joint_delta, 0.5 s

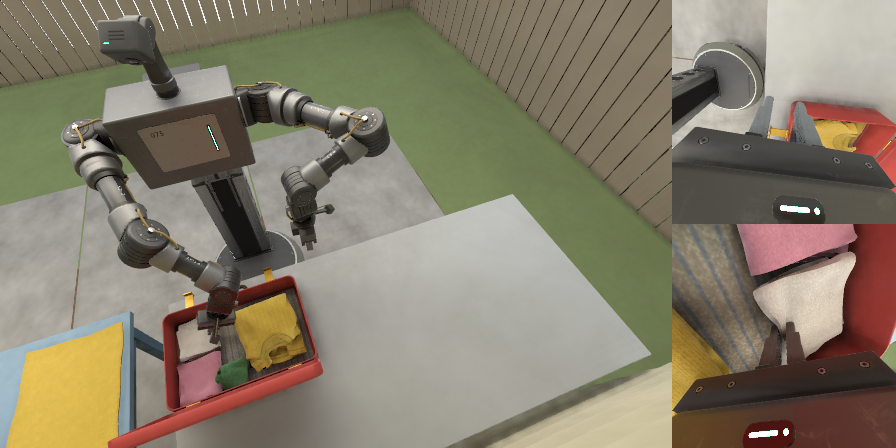R joints 80 -14 -134 53 -75 8 -19, 543 -117 38, 0 -43 -90, 1 -90 43, 8. L joints 102 41 -114 127 -72 -3 78, 419 271 202, 0 0 -100, 100 -9 0, 30. Torso joints 807. Base. Camera 1011 199 1146, -55 16 -82, 32 95 -3

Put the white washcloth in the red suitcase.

R499499503499503499501517 B500500500
